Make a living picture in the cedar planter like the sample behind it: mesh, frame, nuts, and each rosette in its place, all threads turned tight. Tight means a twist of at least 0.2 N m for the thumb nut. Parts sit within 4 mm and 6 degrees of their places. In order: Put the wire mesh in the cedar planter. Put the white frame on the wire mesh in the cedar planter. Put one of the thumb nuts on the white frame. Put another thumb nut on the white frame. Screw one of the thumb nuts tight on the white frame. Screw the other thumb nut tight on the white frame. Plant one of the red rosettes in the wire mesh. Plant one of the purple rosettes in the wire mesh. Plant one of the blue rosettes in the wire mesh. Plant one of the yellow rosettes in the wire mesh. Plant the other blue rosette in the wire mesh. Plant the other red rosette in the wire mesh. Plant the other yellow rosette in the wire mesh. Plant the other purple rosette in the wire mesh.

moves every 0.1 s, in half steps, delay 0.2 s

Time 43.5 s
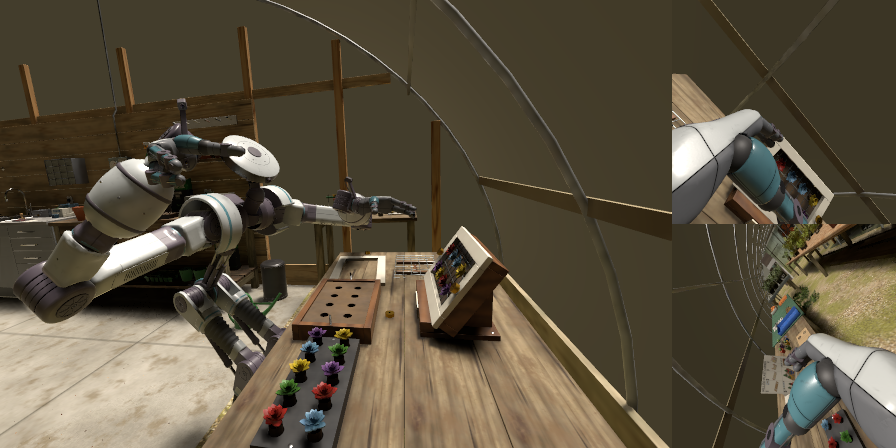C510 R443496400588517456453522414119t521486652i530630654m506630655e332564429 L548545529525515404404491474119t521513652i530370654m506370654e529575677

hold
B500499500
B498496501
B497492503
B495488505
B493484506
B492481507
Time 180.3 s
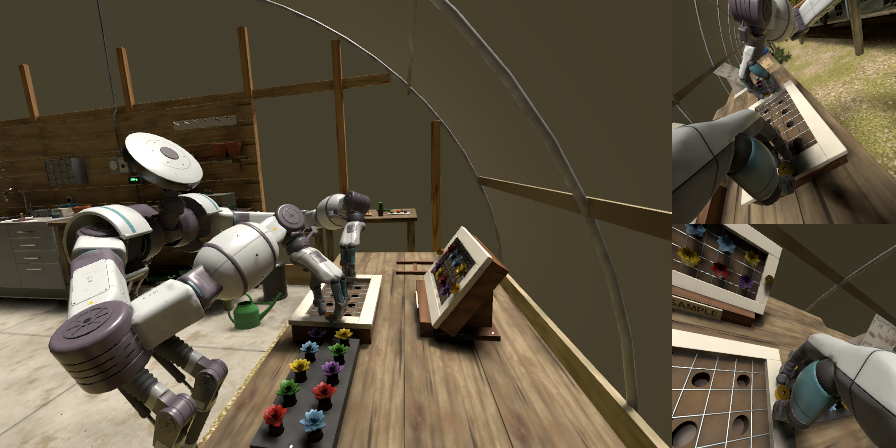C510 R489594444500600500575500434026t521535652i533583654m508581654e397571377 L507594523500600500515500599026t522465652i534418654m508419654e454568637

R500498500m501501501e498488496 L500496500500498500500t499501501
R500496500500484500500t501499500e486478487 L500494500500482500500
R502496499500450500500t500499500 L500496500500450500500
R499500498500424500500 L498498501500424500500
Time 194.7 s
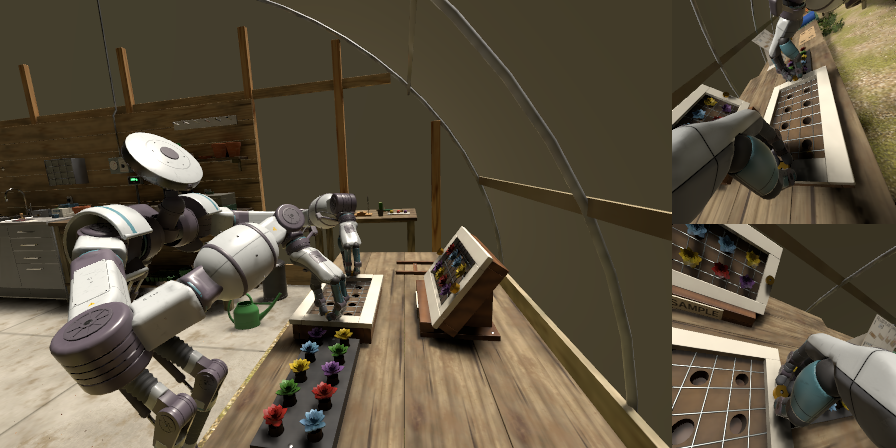C510 R489594444500600500576500435015t521540652i534578654m509573652e397572378 L507594524500600500490500600010t529454652i533427653m508421653e451568642

Rt501511497i499491498m500498500 Lt495481492m500511496
Lt495484493i500505498m500509497
Ri499492498 L502506499t495486495i500504499m500508498
Rt501510498m500499499 L500500500500500500500t494489496i500503499m500507498
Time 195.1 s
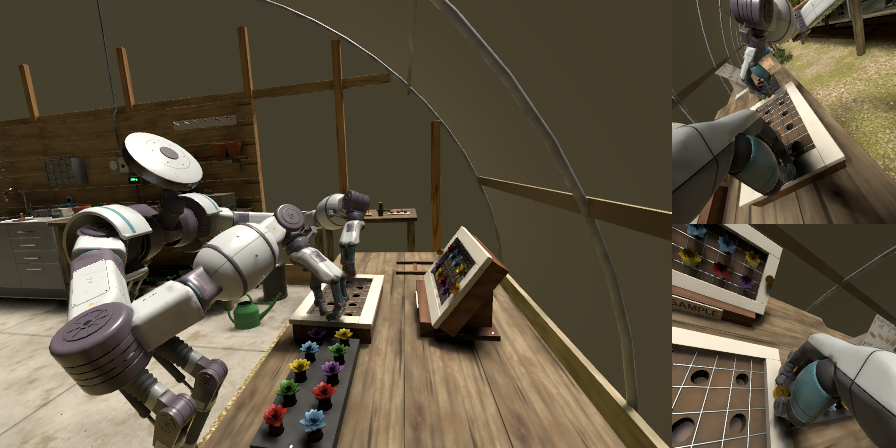C510 R489593444500600500576500435015t521540652i534578655m509574653e397572378 L507593523500600499515501599000t530448650i532432652m508424653e453570637

hold
Lt494492496i500502499m500505498
Ri498493498 Lt494496498i500499500m500503499
Lt493500500i500498501m500501500
Rt501507498i499494498 Lt493503500i500497501m501500500
Rt501506498m500500501 Lt493510502i500492502m501497501
Ri499494498 L503504501t494516502i501489501m501494501
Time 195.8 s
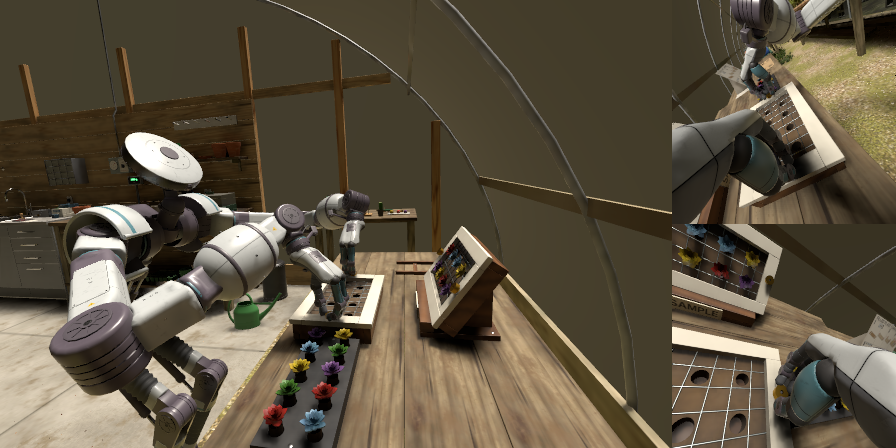C510 R489593444500600500576500435016t521540653i534578655m509574652e397572378 L507593523500600499515501599002t528449651i533430653m508424653e453570637

Ri499495499 Lt495516502i501490501m500494501
Lt497514501
Rm500499499 Lt499506501
Rt501508498i499493498m500498499 Lt500501500
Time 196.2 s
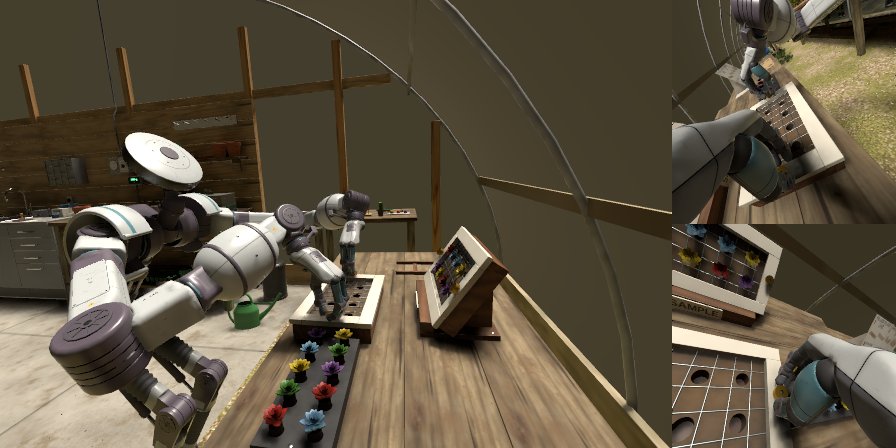C510 R489593444500600500576500435017t521539653i534578655m509574653e397572378 L507594523500600499515501599026t522465653i534419654m509418654e453570637

hold
L504498500t500498500
L510498497503498501500
L508498498503470501500
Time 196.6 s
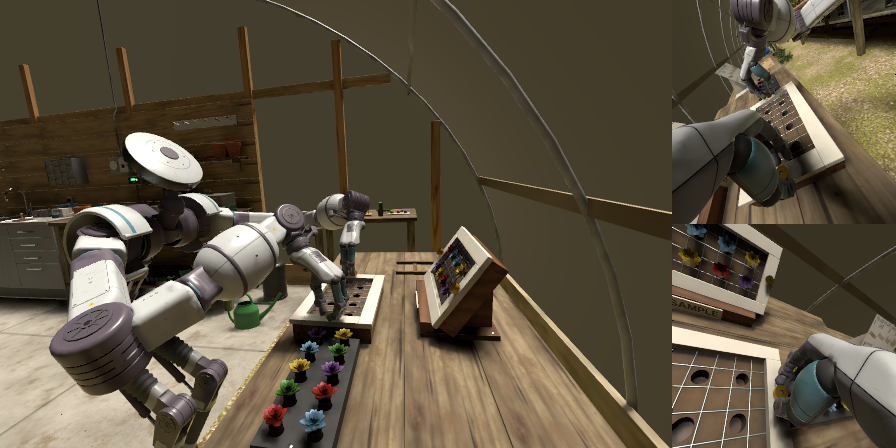C510 R489593444500600500576500435016t522539653i534578655m509574653e397572378 L507593523500600499515501599030t522467653i534417655m509417654e454570637

L504500498502436499500
Rt501509498 L499498503500416500500
Rt501508499i499494499 L496498502497412499500e474480542
L497500499499414498500e483502524
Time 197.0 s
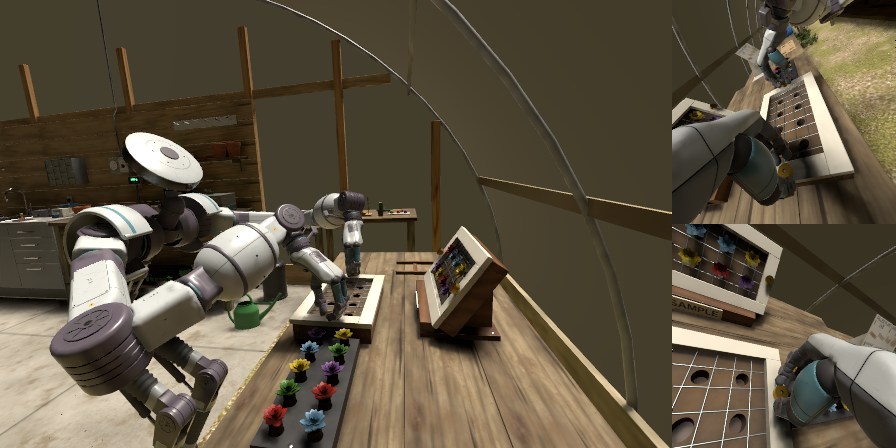C510 R489593444500600500576500435016t522539653i534578655m509574653e397572378 L508593523499600501476499597029t521467653i534417655m509417654e451568642

Rt501507498 L499500498499416498500
Rt501505499i499495499m500499500 L501504497499436498500
Rt501504499i499496499 L500506500499468498500i500501500
Rt501502499i499497499m500501500 L498508501t500497500i500504500m500503500
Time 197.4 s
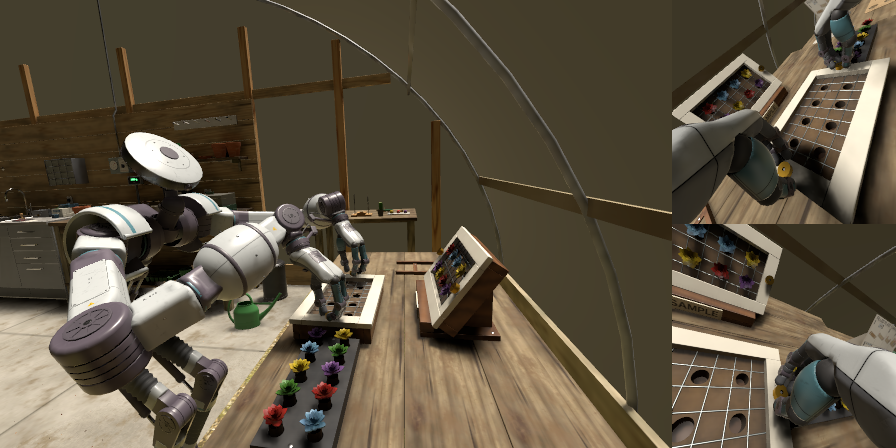C510 R489593444500600500576500435016t522539653i535578655m509574653e397572378 L508593523500600500428500569029t521467653i534417655m509417654e449568645

Lt500495500i500505500m500504500
Li500505500m500499500
Rt501503500 Lt500496500i500505500
Rt501507499i499495499m500498500 Lt500496500
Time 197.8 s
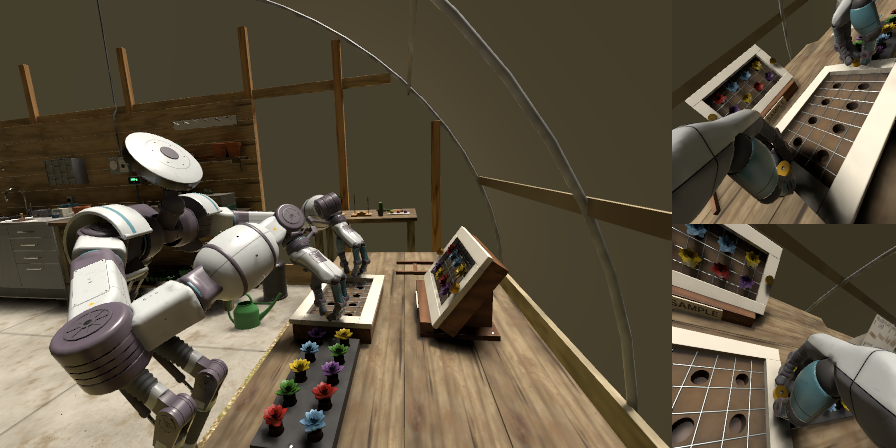C510 R489593444500600500576500435018t522538653i534578655m509575653e397572378 L508594523500600500425500566022t522463653i534422655m509418654e449568645

Rt501510498i499494498m500497499 Lt500497499i499502499m500503499
Lt501489496i498506497m500508498
Rt501508498 Lt501485495i498508497m500509497
Rt501506499i499495499 L500498500500522500500t501488496i499507498m500507498
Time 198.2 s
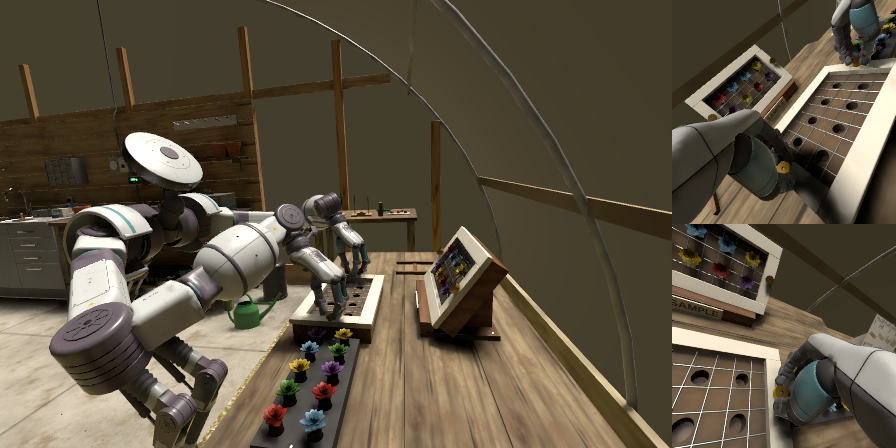C510 R489593444500600500576500435016t522539653i534578655m509574653e397572378 L508594523500600500425500566017t522459653i534424654m509419654e449568645

Rt501505499m500499500 L500498500500556500500t501486496i499508498m499507498
L501498502500578500500t501482494i499510497m499509497
Rt501504499i499496499 L503498501500584500500t500481493
Rt501503499i499497499m499500500 L503498501500586500500t499478492i498512496m500510496
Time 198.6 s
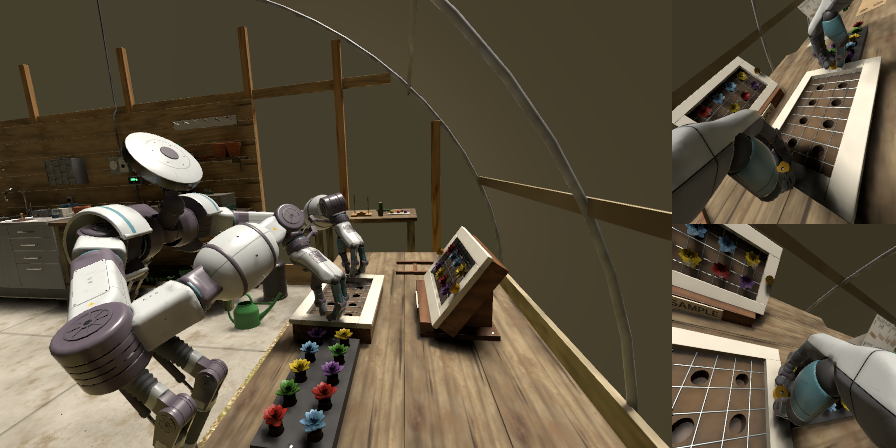C510 R489593444500600500576500435017t522539653i534578655m509574653e397572378 L508594523500600501451500587014t524457652i534425654m508421653e449569645

L504498498498588501500t497476490m500512495
Rm500501500 L501498497498574501500t495477491i498511496
Rt501504499m501500500 L501498497501542502500t491478491
Rt501506499i500496499m501499499 Lt495480492i498509497m500512496
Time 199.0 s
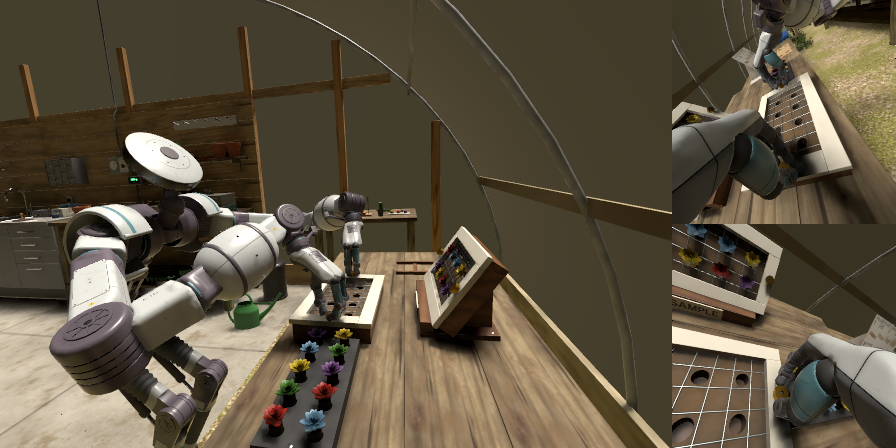C510 R489593444500600500576500435018t522538653i534578655m508574653e397572378 L508594523500600499509501600003t530450650i533431653m508422653e453572637

Rt501507499i499495499m500497499 Lt496482493
Rt501508498 Lt495483493i499506498
Rt501507498 L500502500500500500500t495485494i499505498m500510497
hold
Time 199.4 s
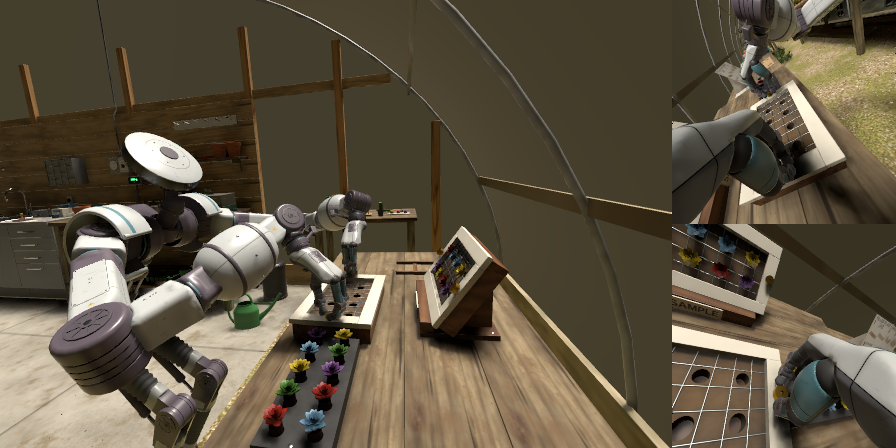C510 R489593444500600500576500435017t522539653i534578655m509574653e397572378 L508593523500600499515501599000t529449650i532433652m508424653e454572635

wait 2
L500500500500500500500
hold
Lm500509496
hold
Lt495486494
Rt501506499m500499499 Lt494493497i500500499m501505498
Rt500505499i500496499 Lt493508501i501490502m501499500
Rm500499500 Lt492518502i502485502m501494501
Lt492519503i501486503m501493502
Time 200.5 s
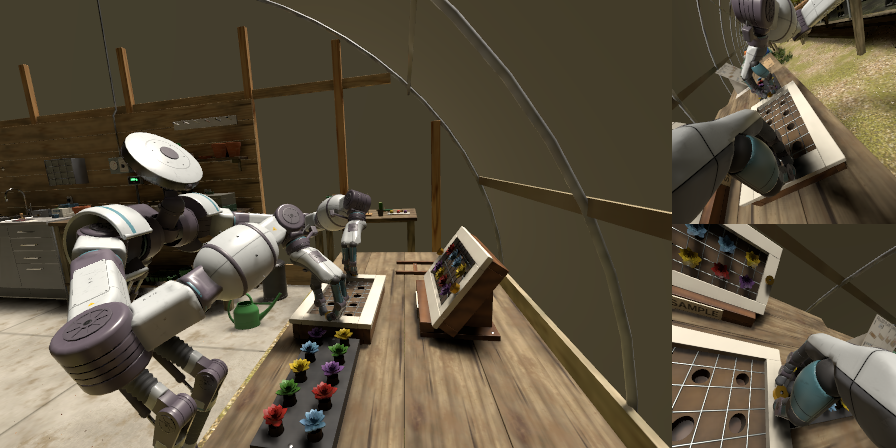C510 R489593444500600500576500435017t522538653i534578655m509574653e397572378 L508593523500600499515501599001t529449650i532432652m508424653e454572635

Lt494517502i501492501m500493501
Rt500504499i499497499 Lt498506501m500497500
Rm500500499 Lt500500501m500499500
Rm500501500 L502500499t501497500i500501500m500501500
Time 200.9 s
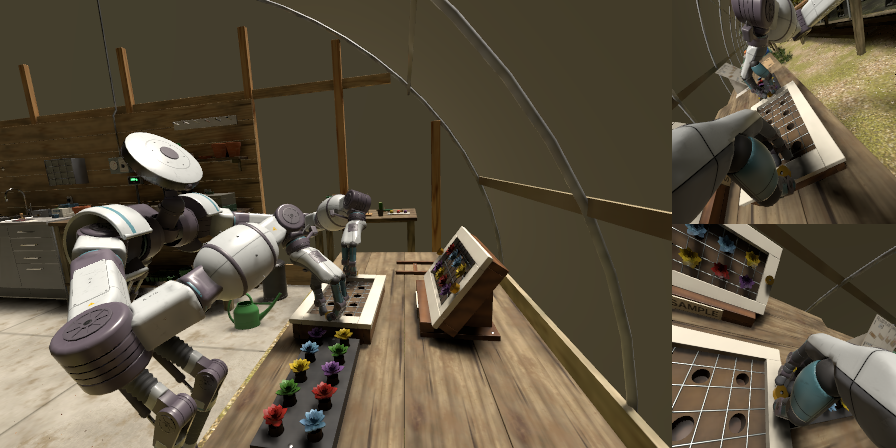C510 R489593444500600500576500435017t522538653i534578655m509574653e397572378 L508593523500600499515501599032t520469653i534417655m509417654e454572635

L506500499
Rt501505499i499496499m500499500 L508500498503494501500
Rt501506499 L506500499503462501500
L502500499500430500500
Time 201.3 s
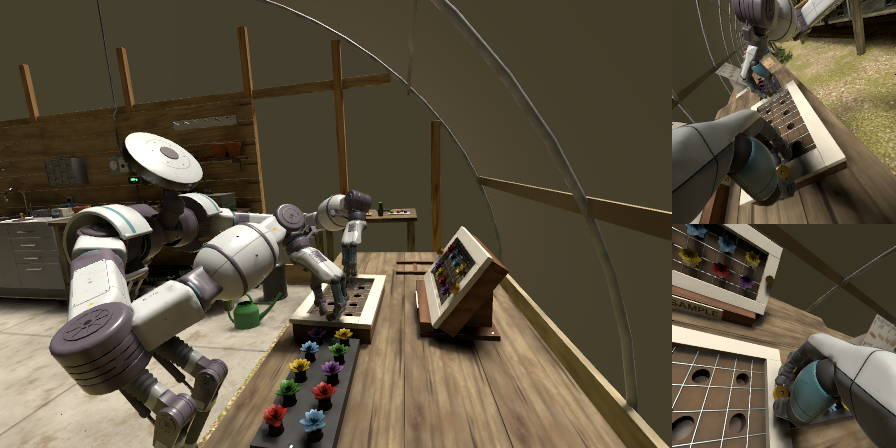C510 R489593444500600500576500435017t521538653i534578655m509575653e397572378 L509593523500600499514501599029t521467653i534417655m509417654e454572635

Rt501507499m500499500 L496498502499416498500
Rt501505499 L496500500497414499500
L499500498497412499500e486512516
Rt500503499i500497499m500499500 L499502498500414500500
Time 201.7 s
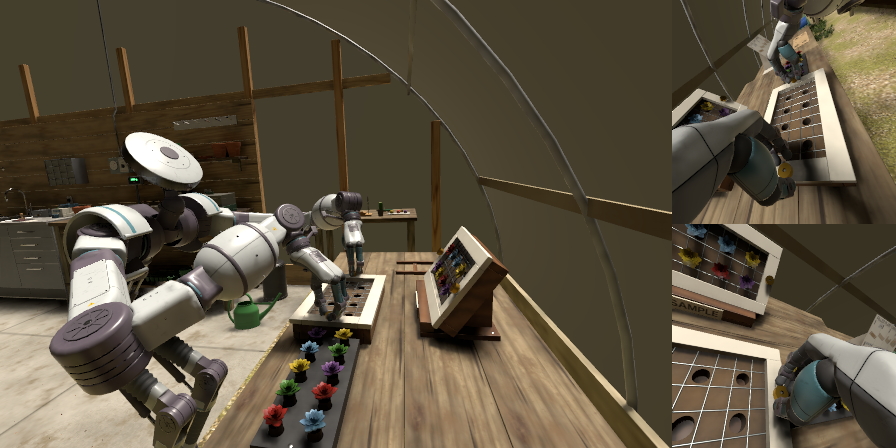C510 R489593444500600500576500435017t522539653i534578655m509574653e397572378 L509593523500600501466499594029t521467653i534417655m509417654e450570643

L499504498499442498500
Rt500503499m500501500 L499506498i500502500m500501500
L500506500t500496500i500506500m500504500
L499504498500500500500m500500501
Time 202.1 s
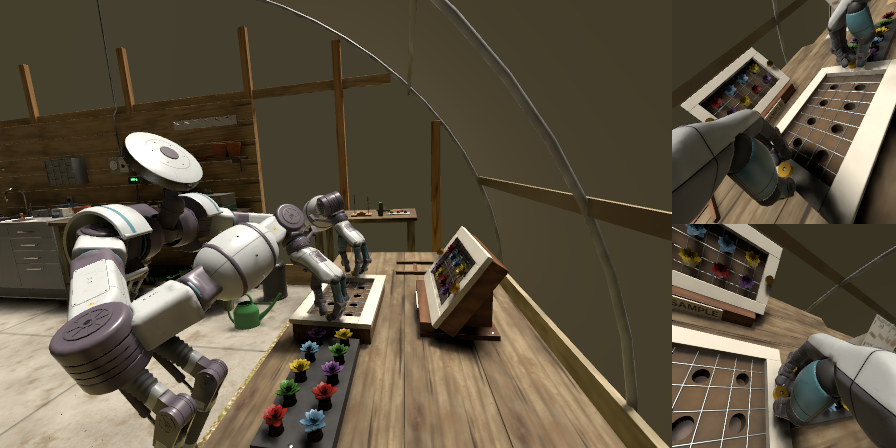C510 R489593444500600500576500435017t522538653i535578655m509574654e397572378 L509594523500600500425500566029t521467653i534417655m509417654e449573643

Rt501505499i499496499m500498499 L499502498t500496500i500506500m500499500
Rt501506499 Lt500496500
Rt501507499 Lt500496500i500501499
Lt500496500i499500499
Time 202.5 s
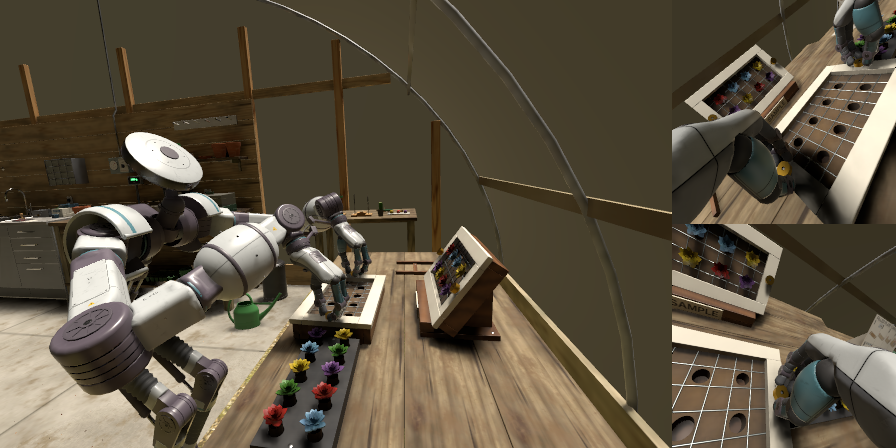C510 R489593444500600500576500435017t522539653i534578655m509575653e397572378 L509594522500600500425500566022t521463653i534424655m509417655e449573643

Lt501495499i499505499m500503499
Rt501504499 Lt501488496i498510498m500507498
Ri499497499m500499500
Rt500503499 L500500500500504500500t501486496i498510497m500507498
L501498502500532500500t502483494i498511496m499508497
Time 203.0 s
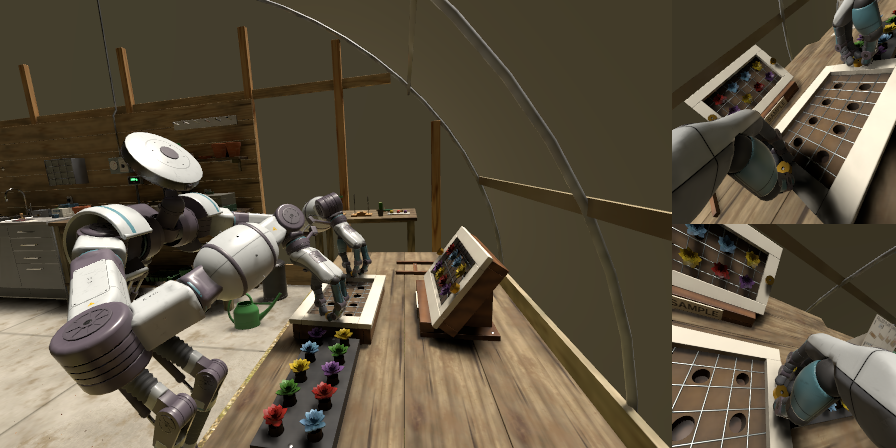C510 R489593444500600500576500435017t522539653i534578655m509575653e397572378 L509594522500600500425500566016t521459653i534425655m509419654e449573643

L501498502500564500500t502482494
L501500502500582500500t502479492i498513495m499509496
Rt501505499 L501498502500586500500t500476491i498516494m500509496
L504498500500586500500t499475490m500511496
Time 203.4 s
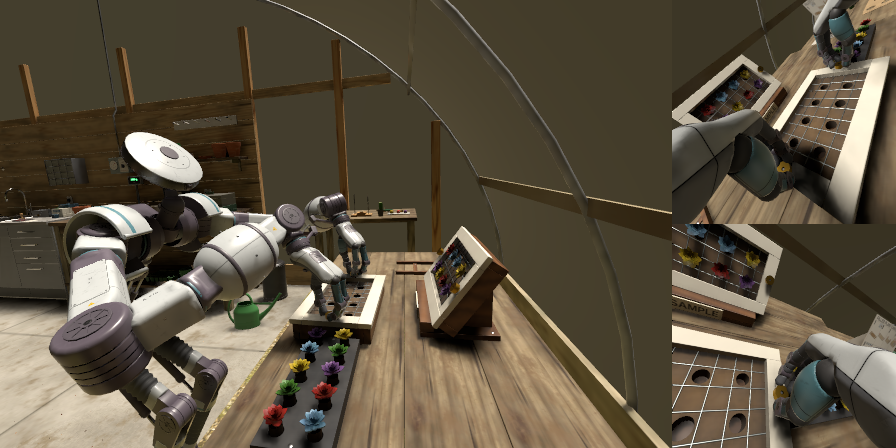C510 R489593444500600500576500435017t521538653i534578655m509574653e397572378 L509595523500600500449500586014t524458652i533425655m508421653e449574642

L504498500500588500500t497476490
L502498499500566500500t494477491e526498458
Lt491478491
Ri499496500 L502498499500508500500t490480492i498507498m500513495
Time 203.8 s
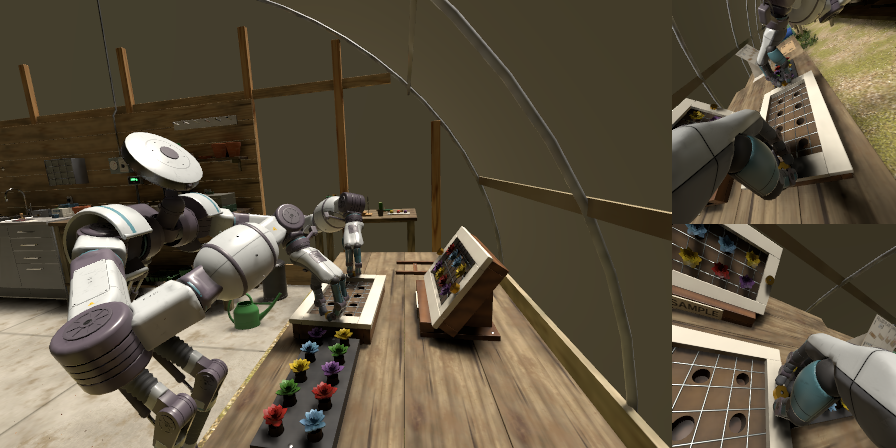C510 R489593444500600500576500435017t522538653i534578655m509574653e397572378 L509595523500600500508500600008t530454651i534429653m508422653e454575634

Lt497483493i499507498m500512495
Rt500504499 Lt497484494m500511496
Rt500503499i500497499 L502502499t497486495i499506498
L500502500
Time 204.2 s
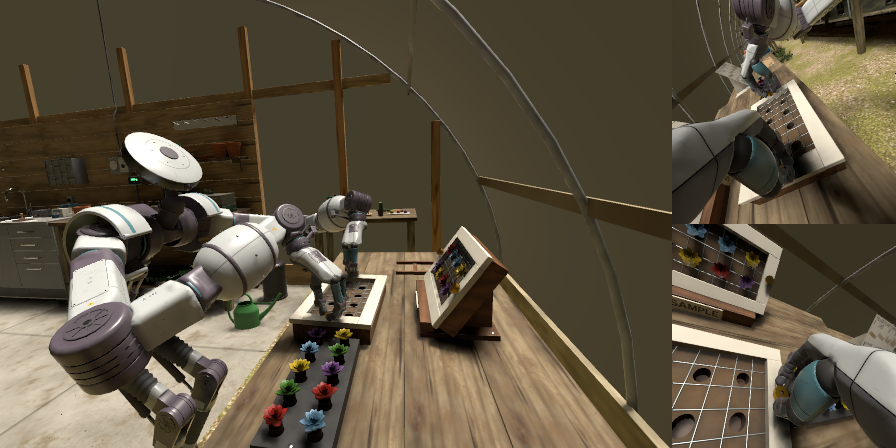C510 R489593444500600500576500435017t522539653i534578655m509574653e397572378 L509594523501600499515501599001t528449650i533435652m508422653e454575634

Li499507498
Lt497487495m500509497
Lt496491497i499505499m500507498
Lt498495498i499502499m500503499
Lt500499500i499500500m500500499
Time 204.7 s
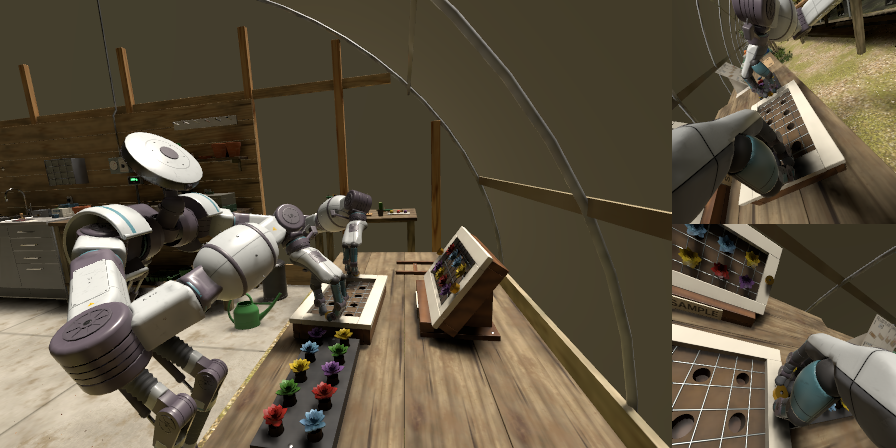C510 R489593444500600500576500435017t522538653i534577655m509574653e397572378 L509593522501600499515501599002t527450651i533434653m508422654e454575633

Lt500500499i500499500m500499500
hold
Lt500501500i500499500m500499500
Li500499499m500499500
Lt499506501i500495500m500495500
Lt496514502i501488501m500491501
Lt494517502i501487501m500491500
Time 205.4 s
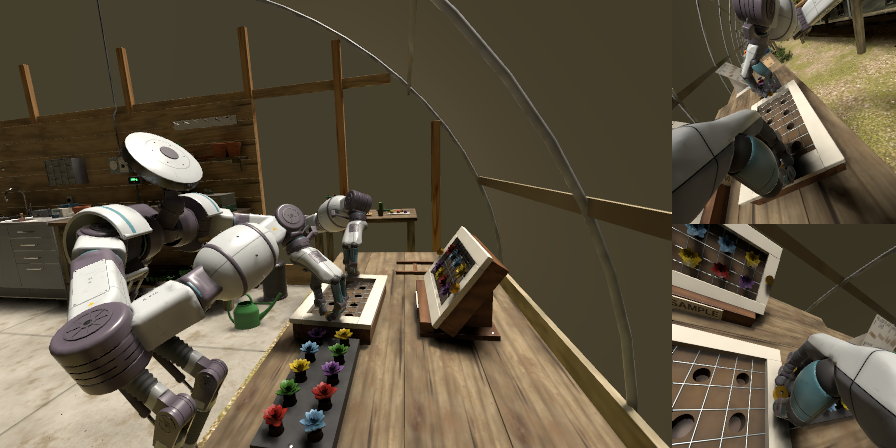C510 R489593444500600500576500435017t522538653i534577655m509574653e397572378 L509594523501600499515500599006t528452651i533431653m508420654e454575634

Lt494513502i501491501m501496501
Lt497504501m501501500
Li500498500m500503500
L504498500i500499500m500504500
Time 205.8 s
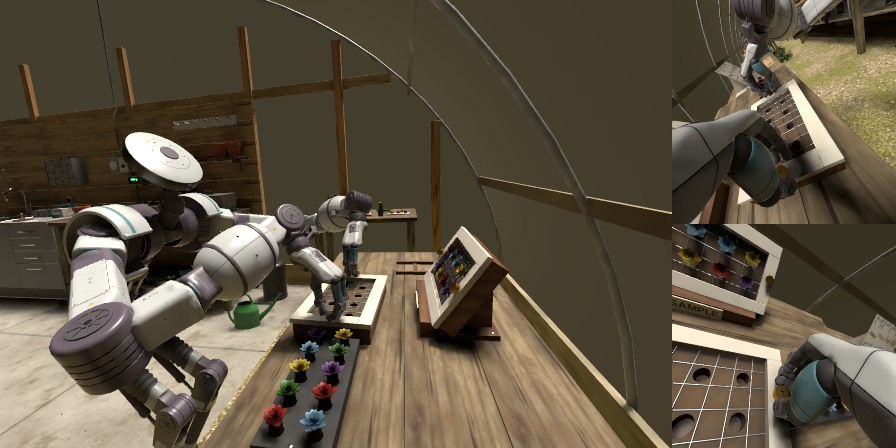C510 R489593444500600500576500435017t522538653i534577655m509574653e397572378 L509594523500600500515500599032t522469653i534419654m509412654e454575634

L511496499m500503500
L512496496501480502500m500503500
L505498497501442502500
L501500502500416500500
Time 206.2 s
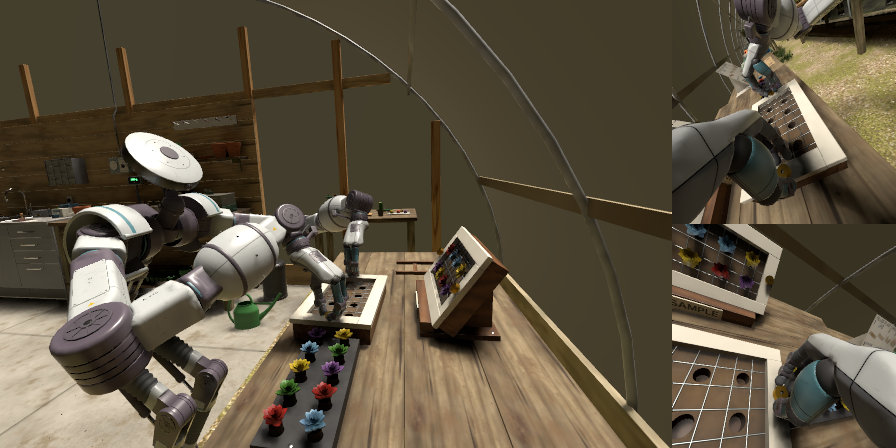C510 R489593444500600500576500435017t522538653i534577655m509574653e397572378 L511594522500600500509500600029t522467653i534418654m509416654e455574633

Rt500506499 L496500502500410500500
Rt500505499 L497500499499412498500
L499500498499412498500
Rt500503499 L500500500499412498500
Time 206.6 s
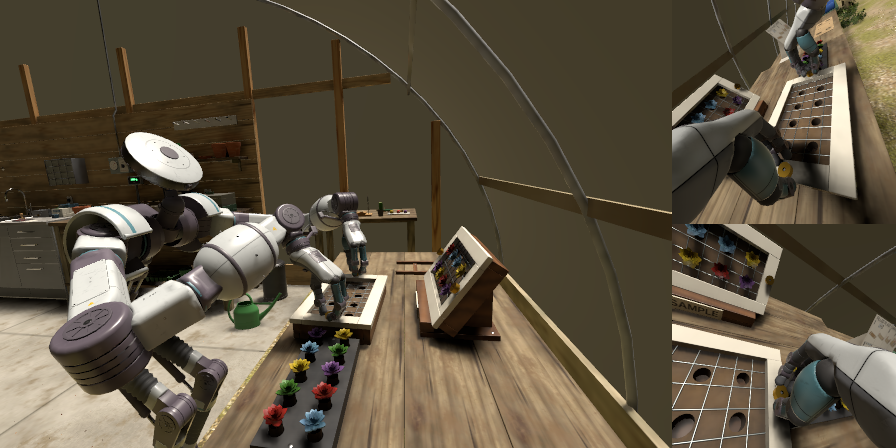C510 R489593444500600500576500435017t522539653i534578655m509574653e397572378 L511593522499600501449499586029t522467653i534418654m509417654e450573641

L499502498500410500500
L501500497500404500500
Ri499497499 L501500497502400499500
Rt500505499 L501500497502394499500
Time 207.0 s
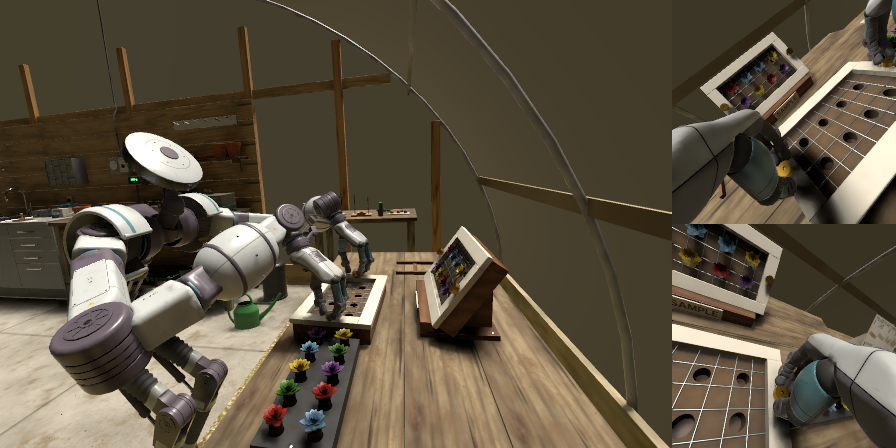C510 R489593444500600500576500435017t522538653i534578655m509574653e397572378 L511594522499600499407499536029t522467653i534418654m509418654e453573638

L502500495502392499500
Ri499496499 L501502497504424498500e534494426
Rt500506499 L499508498504468500500t500499500e516482469
Rm500498499 Lt500495500i500503500m500504500e505486493
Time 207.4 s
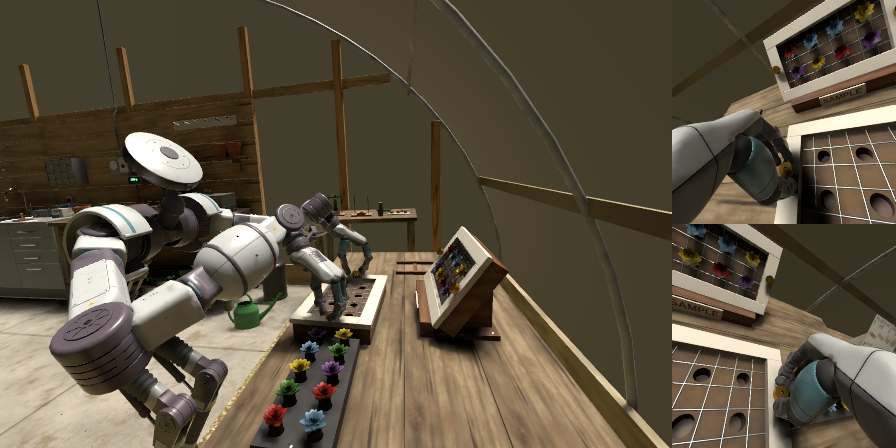C510 R489594444500600500576500435017t522538653i534577655m509574653e397572378 L511594521500600498405499469029t522467653i534418654m509418654e460574621

Rm500499499 Li500504500
Rt501504499i500497499 L500502500502500499500t500495500m500504500
Rm500499500 Lt499495500i500499500m500504500
Lt500498499i500501500m500501500
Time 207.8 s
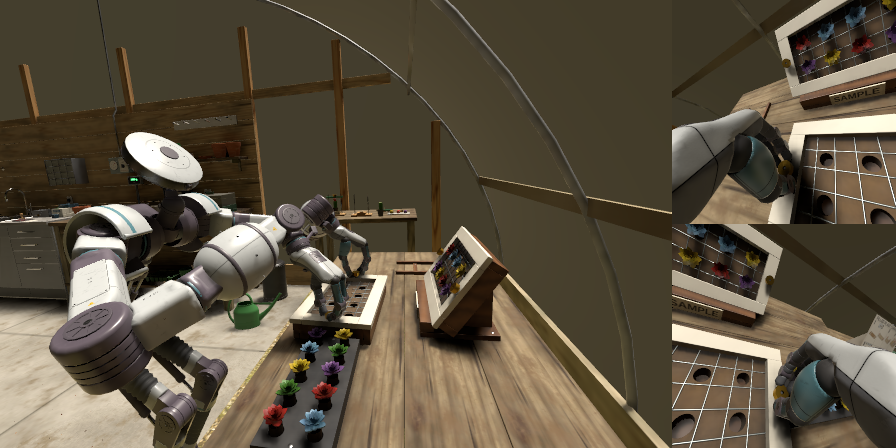C510 R489593444500600500576500435017t521539653i534578655m509574653e397572378 L511594522500600500406500466021t522462653i534421654m509421654e461572621

Rt500504499 Lt501487496i499507498m500506497
Lt502479493i498511497m499510496
L500500500500502500500t502483495i499508498m499508497
L500498500500532500500t502481493i499509497m499509496e490464541
L500500500500568500500t503478492i498510497m500510496e474458576
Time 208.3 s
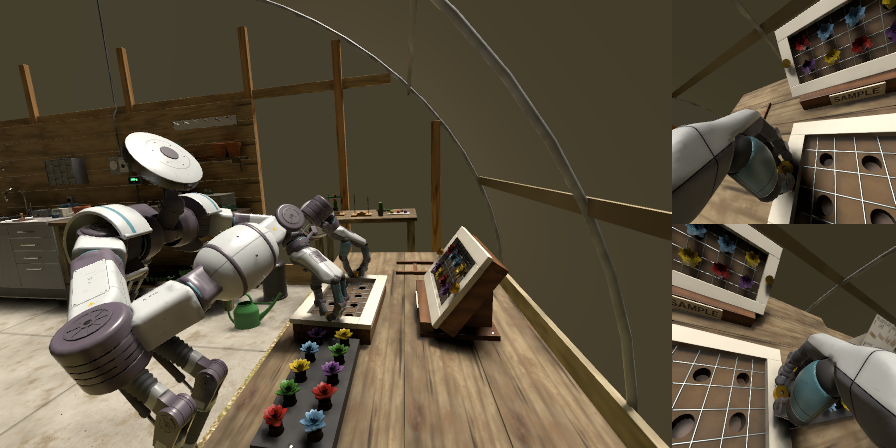C510 R489593444500600500576500435017t522538653i534578655m509574654e397572378 L511595522500600500406500466017t521460653i534422654m508423654e461572621

L499498503500588500500t503475491i498511496m500511495
L499498503497594499500t501474490i498513496m500512495
L500498500496596500500t498475490
Rt501505499m500498499 L499498498496592500500t494476491i498515495m500509496
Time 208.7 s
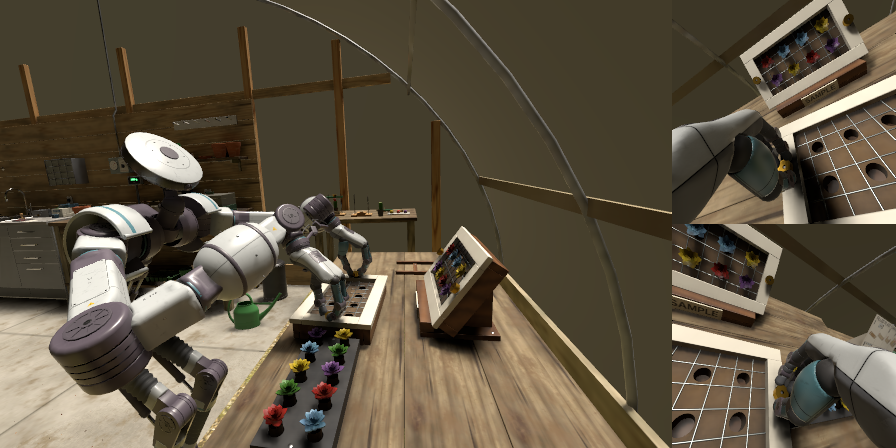C510 R489593444500600500576500435017t521539653i534578655m509574654e397572378 L511595522500600501402500522012t528457652i534421654m508426653e454567636

Rt501506499i499496499 L498498496497564499500t491477491i497517495m501507497
Lt487477491i497518494m501504497
L496498493498508501500t484478491m501502498
Lt483479492
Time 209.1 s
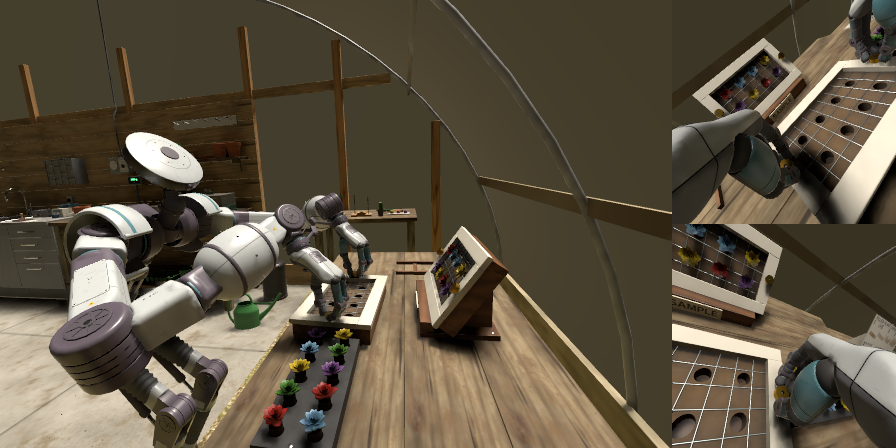C510 R489593444500600500576500434016t521539653i534577655m509575653e397572378 L511595523501600500421501562010t535455652i533419655m507431652e450569643

Rt501504499i499498499 Lt486483493i499516495m501501499
Rt501502500i500499500m500499500 Lt493493498i500507499m501500500
Rt500499500i501500500m500501500 Lt500501500i499500500m500499500
Ri500501500 Li499499500
Rt500499500m500501500 L495498496t499501500m500499500
Rt500499500i499501500m500501500 Lt498501500i500499500m500498500
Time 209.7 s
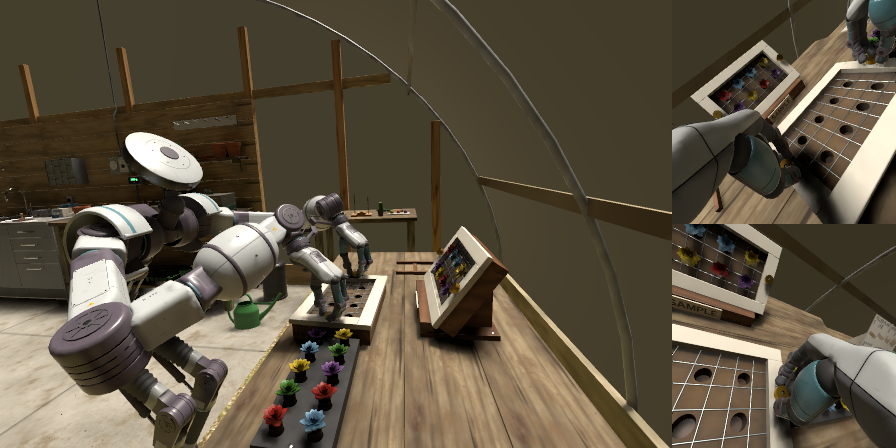C510 R489593444500600500576500434018t521538653i535578655m508576654e397572378 L511595523500600499422501562012t536456652i533418655m507430652e450569643

Rt500497500i500503500m500502500 Lt498502500i500498500m500496500
Rt500494500i500506500m501507500 Lt495508501i500495500m501490501
Ri500505500m501508500 Lt490511501i500495499m501486502
Rt501497500m501508500 Lt489509501i500498499m502486502
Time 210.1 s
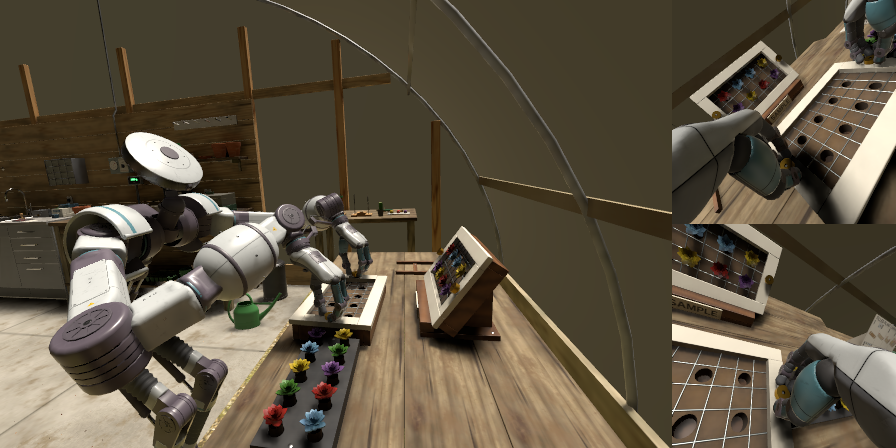C510 R489594444500600500576500434023t521536653i534580655m508578654e397572378 L511595523500600499422501563016t535459652i533415655m507428651e450569643

Rm500503501 Lt492504501i500501500m502493502
Rm500500501 Lt495501500i500503500m501499501
Rm500498501 Li500503500m500502500
Rm500498500 Lm500502500
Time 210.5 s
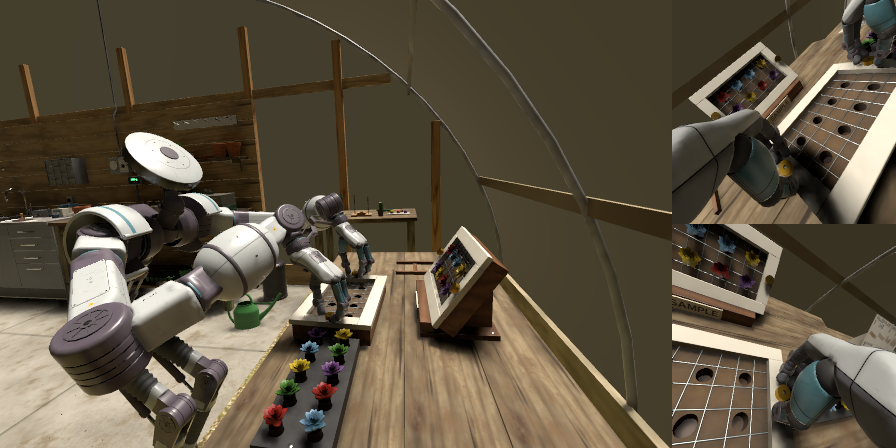C510 R489594444500600500576500435033t521532653i534584655m509586654e397572378 L511594522500600499422501563035t524468653i533413655m509413654e450569643

hold
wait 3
L500504500
hold
hold
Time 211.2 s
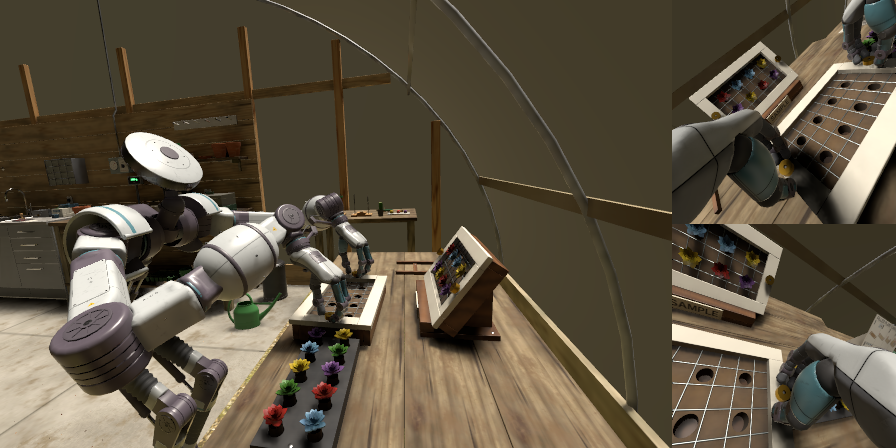C510 R489594444500600500576500435032t521532653i534584655m509584655e397572378 L511594522500600499422501563032t522468653i533415654m509416654e450569643

R500474500e501464493 L500478500
R500448500e503428489 L500452500t499501501
R500432500e503408489 L498432501
R498438501e504416494 L498438501
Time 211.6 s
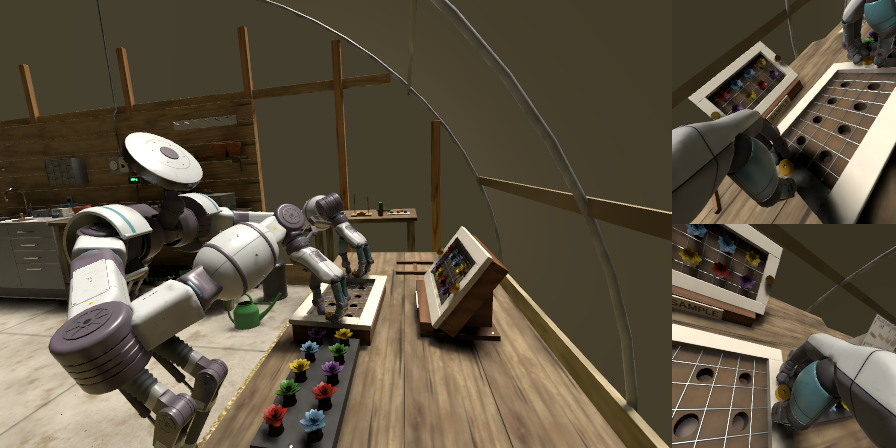C510 R489590444500600500576500435032t521532653i534584655m509584655e398565377 L511592522500600499422500563032t522468653i533415654m509416654e451567643

R500458500e500446496 L500460500
L502488499501500502500
L502500499
hold
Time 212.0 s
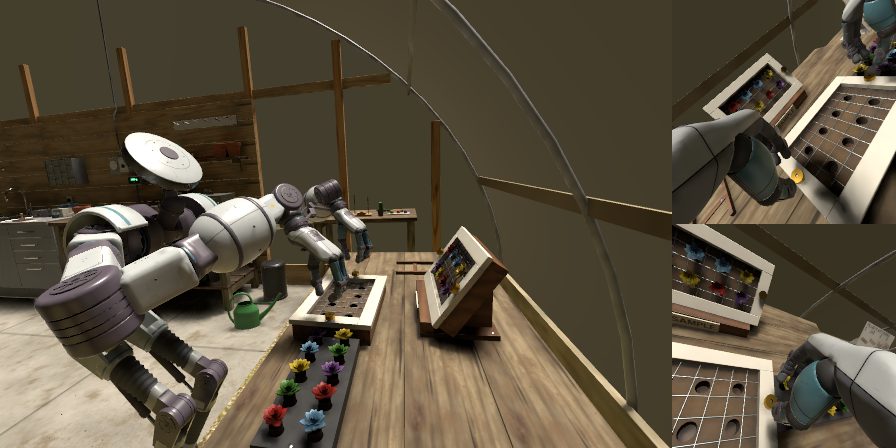C510 R489580444500600500576500435032t521532653i534584655m509584655e398553375 L511581522500600499422501563033t521469654i533415654m509416654e452563641

hold
Rt500495501i499507502m499496497
Rt499481503i496521503m498480483
Rt500471502i495535501m498474464
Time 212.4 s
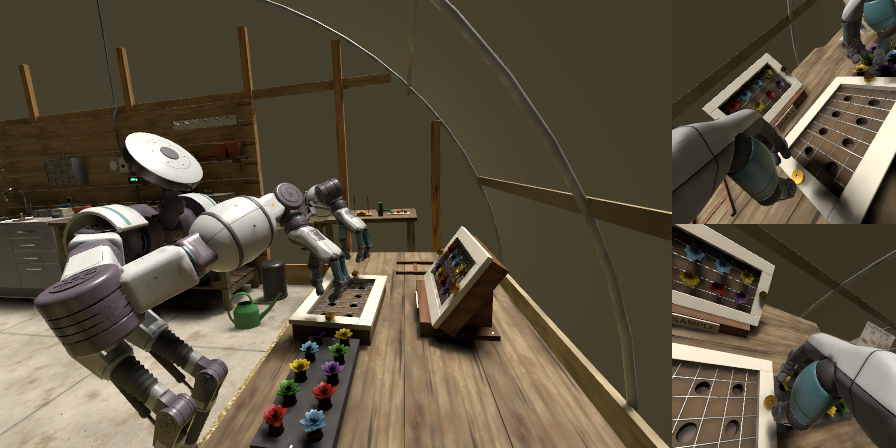C510 R489580444500600500576500435032t521532653i534585655m509584655e398553375 L511581522500600500422500563033t521469654i533415654m509416654e452563641

Rt500462497i492532497m500478451
Rt501472496i493523495m501490459
Ri493511496m501497480
Rm501499492
